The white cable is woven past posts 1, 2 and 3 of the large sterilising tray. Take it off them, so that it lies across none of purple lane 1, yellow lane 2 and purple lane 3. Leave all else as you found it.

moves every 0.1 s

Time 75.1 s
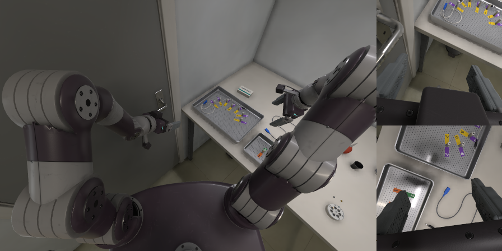C556 R594636357482594530526475593094e569542297 L479645355546564562584493445094e451545290

R499499499500500500495 L499499499
R498503505500502501500
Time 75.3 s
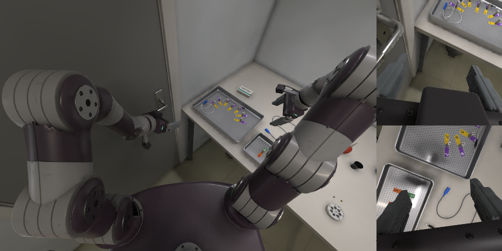C556 R594637358482594530527475593089e569542297 L479644355546564562583493445094e451545291

R495509514501504503489
R492515526501508505500
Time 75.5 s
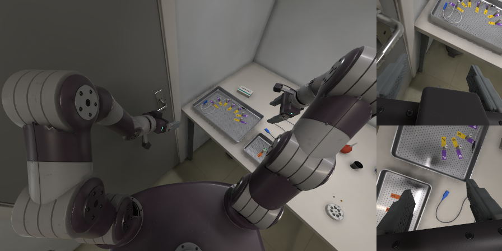C556 R593640362480593531531476592079e571543300 L479644355546564562584493445094e451545291

R490521537502511506489
R488525542502512507500
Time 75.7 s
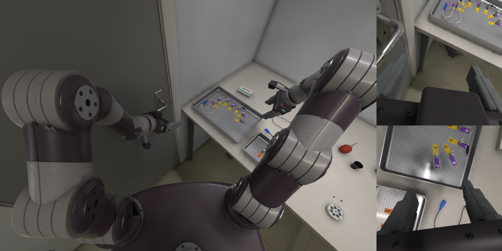C556 R590645371478592533541477588068e572548306 L479644355546564562584493446094e451545290

R487526544502513508490
R488526545503514508500
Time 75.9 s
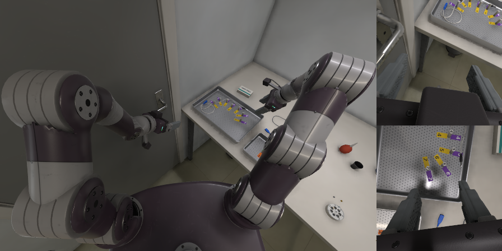C556 R588651381476590536551480584058e574554313 L479645355546564562584493446094e451545290

R488526544504514508490
R488525543504513508500
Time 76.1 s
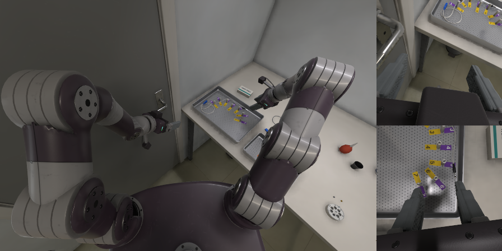C556 R585657391474588540560482578048e575560320 L479644355546564562584493446094e451545290

R488524542503512508496
R490520536503511506500
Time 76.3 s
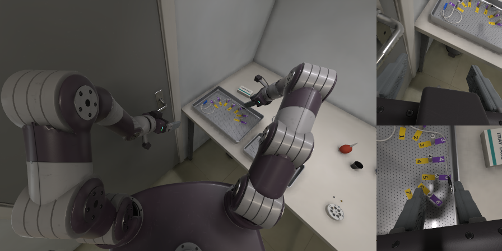C556 R583663400473586543568485572044e575568326 L479644355546564562584493446094e451545290

R493513526503508504500
R496506515502505503500
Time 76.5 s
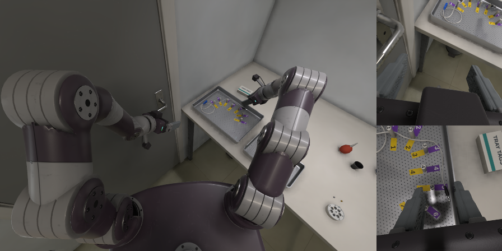C556 R582666405472585546572486568044e575573329 L479645355546564562584493446094e451545290

R498501505
hold
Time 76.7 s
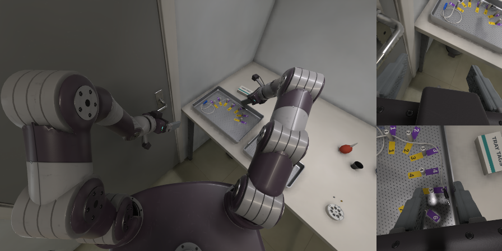C556 R581666406472584547572486568044e575574330 L479644355546564562584493445094e451545290

hold
hold
hold
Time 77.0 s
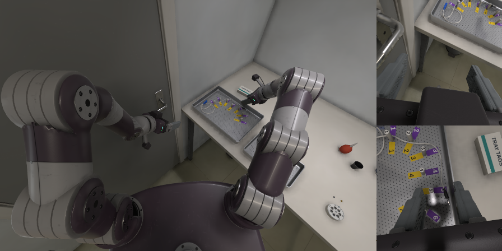C556 R581666406472584547573486567044e575574330 L479644355546564562584493445094e451545290

hold
R499498498
hold
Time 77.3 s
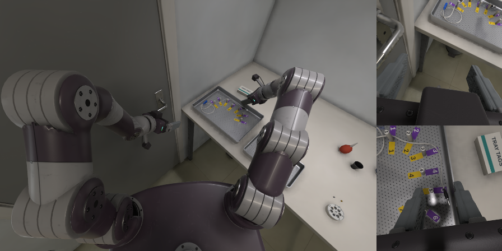C556 R581666406472584547573486567044e575574330 L479644355546564562584493445094e451545290

R499498499
hold
hold
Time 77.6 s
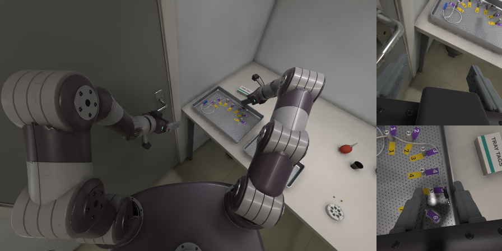C556 R581665406472584547573486567044e575574330 L479644355546564562584493445094e451545290

R496505504500500500468
R493511509
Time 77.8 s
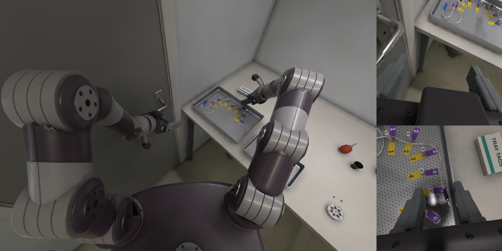C556 R581667407472584547573486567042e575575331 L479644355546564562584493445094e451545290

R491515512
R490517514
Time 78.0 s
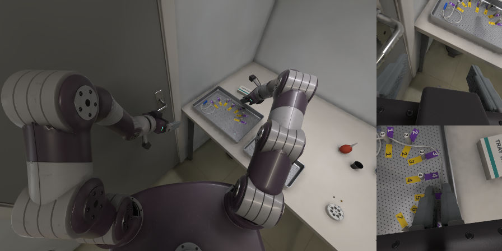C556 R579670410472584546572487568012e574579333 L479644355546564562584493445094e451545290

R491518513501501500500
R492518511
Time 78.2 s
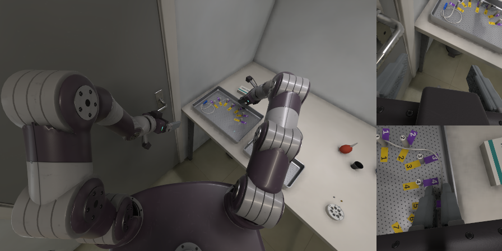C556 R577675413472584547573486567012e573583335 L479644355546564562584493445094e451545290

R494518507
R496517504
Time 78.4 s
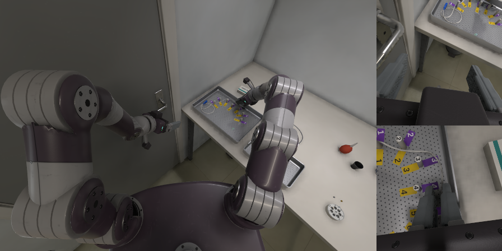C556 R576679415472584547573486567012e573588337 L479644355546564562584493445094e451545290

R497515502
R498512502500500500500
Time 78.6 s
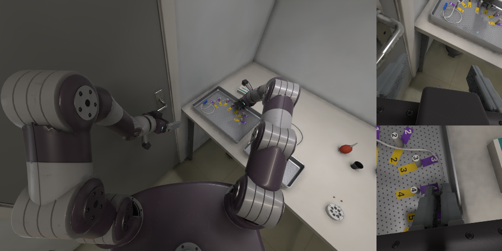C556 R575683416472584547573486567012e572591338 L479644355546564562584493445094e451545290

R498508501495500505500
R499503499491500510500
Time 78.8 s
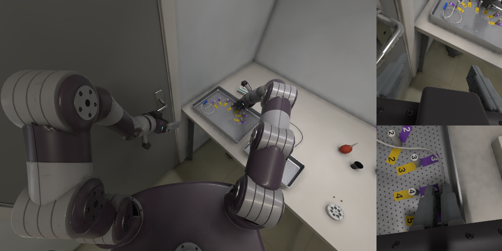C556 R575685416469584544573491568012e573595339 L479644355546564562584493445094e451545290

R500501498493501507500
hold
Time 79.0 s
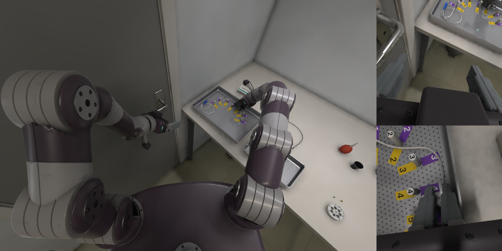C556 R575685416465585539574500567012e574599340 L479644355546564562584493445094e451545290

hold
R499499499501500500488
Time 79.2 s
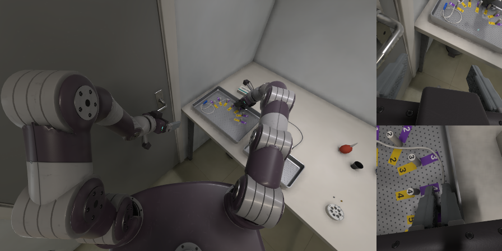C556 R575685416465585539574500567012e574599340 L479644355546564562584493445094e451545290

hold
hold
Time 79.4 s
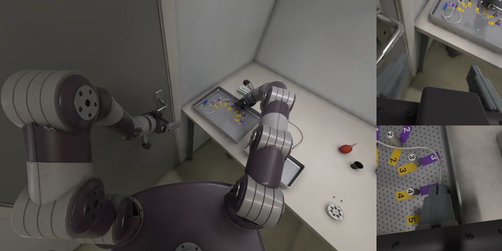C556 R575685416464585539574500567001e575599340 L479644355546564562584493445094e451545290

hold
R499498499
R499491499
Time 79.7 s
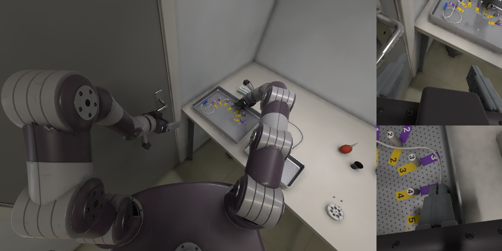C556 R575685416464585539574500567001e574599340 L479644355546564562584493445094e451545290

R499482499
R498475499
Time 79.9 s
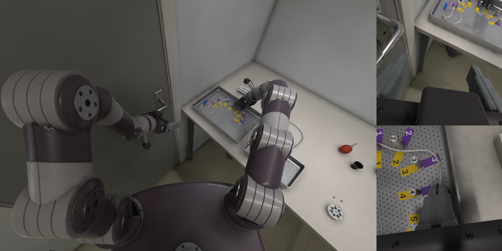C556 R575682416464585540574500567001e574596339 L479645355546564562584493445094e451545290

R497473499
R497476499
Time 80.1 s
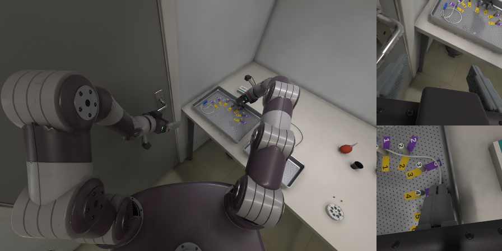C556 R575676416465585540574499567001e574591338 L479644355546564562584493445094e451545290

R498482499
R499491499
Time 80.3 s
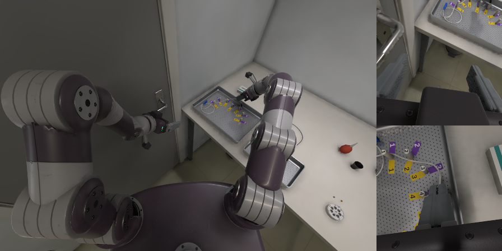C556 R574672416465585540574500567001e573588338 L479644355546564562584493445094e451545290

R499497499
hold
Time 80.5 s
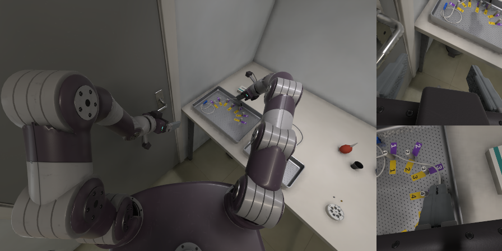C556 R574672416464585539574500567001e573588338 L479644355546564562584493445094e451545290

hold
R495489499
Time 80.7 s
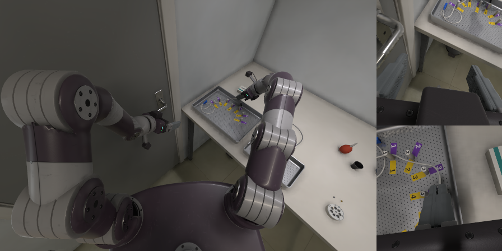C556 R574672416464585539574500567001e573588338 L479644355546564562584493445094e451545290

R490477499501500500500
R484465500502500500500
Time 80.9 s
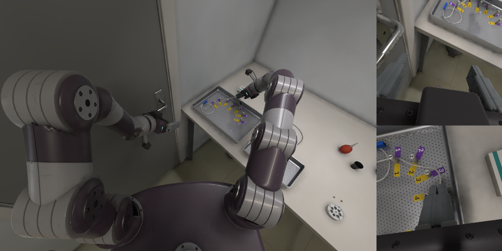C556 R572667416464584540574499567001e572584337 L479644355546564562584493445094e451545290

R479457500502499500500
R478452500502499500500
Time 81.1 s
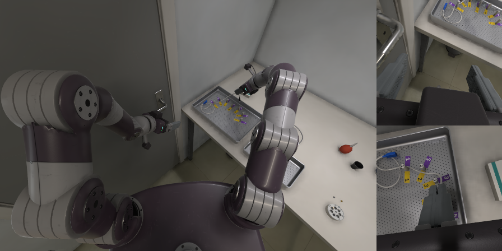C556 R568658416464584541574498567001e569577335 L479644355546564562584493445094e451545290

R477451499502500500500
R475453496502500499500
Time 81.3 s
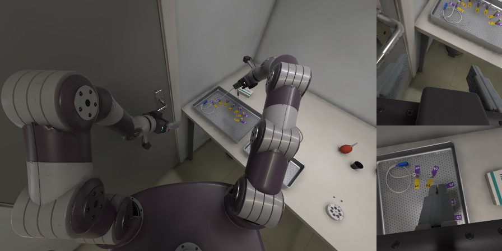C556 R563647416465583543574497567001e565570332 L479645355546564562584493445094e451545290

R473455492502500499500
R468462484
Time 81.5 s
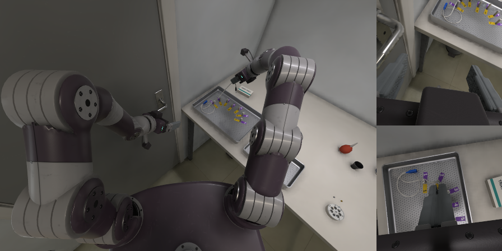C556 R557638415466583545574495567001e561562328 L479645355546564562584493445094e451545290

R465471476
R467484467499499500500
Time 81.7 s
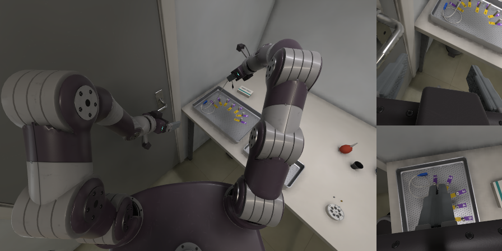C556 R550631410466582545574494567001e557555323 L479645355546564562584493445094e451545290

R473497459498499500500
R487511455497500499500
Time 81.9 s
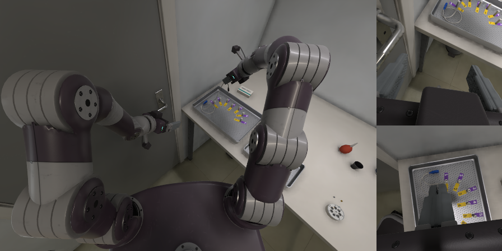C556 R544630401466583544574495567001e554549317 L479645355546564562584493445094e452545290

R502521455496500499500
R514528458496499499500
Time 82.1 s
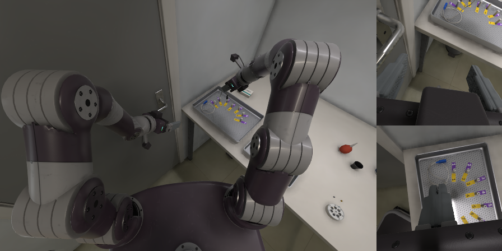C556 R544635392467584543574495567001e554546313 L479644355546564562583493445094e452545290

R521531462496499499500
R523534465496500499500
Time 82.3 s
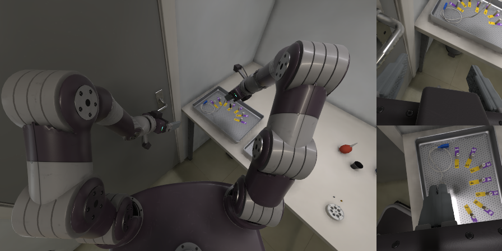C556 R549642384467585540574497567001e556546311 L479644355546564562583493445094e451545290

R522536467496500499500
R520539470497500499500
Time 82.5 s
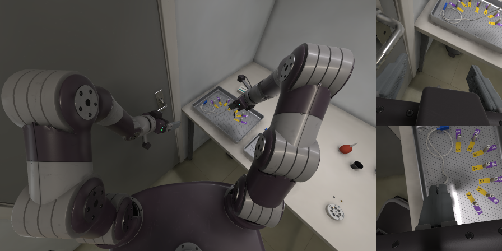C556 R554650377468587538574498567001e559548312 L479644355546564562583493445094e451545290

R519540474497500499500e519517513
R517540478e519519515
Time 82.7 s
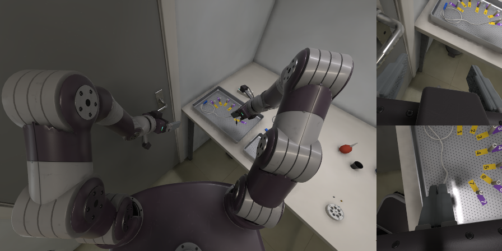C556 R558660371468587536574499568001e563552314 L479645355546564562584493445094e451545291

R512537484498500499500e517522514
R505532491e510521514
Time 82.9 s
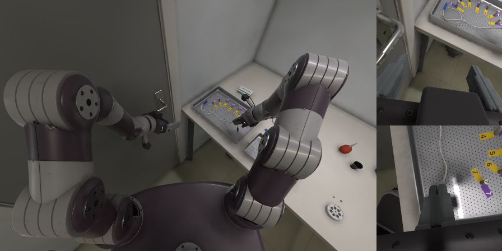C556 R561669368468588535574500568001e567557318 L479645355546564562584493445094e451545291

R499526499
R494523504500500500500
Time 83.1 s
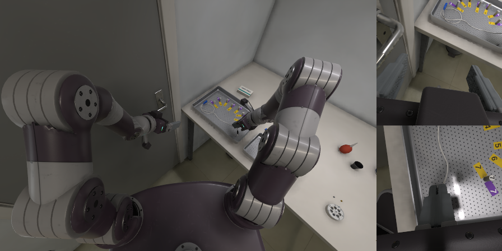C556 R561675368468588535574500568001e568561321 L479644355546564562584493445094e451545290

R492521506
R493519506
